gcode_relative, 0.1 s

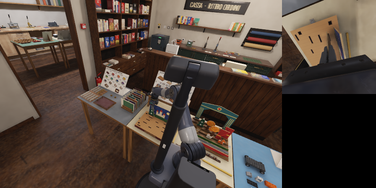R 440 419 143, 0 0 -100, 100 -4 0, 3. Base. Camera -453 137 972, 73 36 -58, 49 -87 9

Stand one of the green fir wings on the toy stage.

G91 G1 X0.1 Y0.0 Z-2.4 A0.0 B0.0 C0.0 S0.0
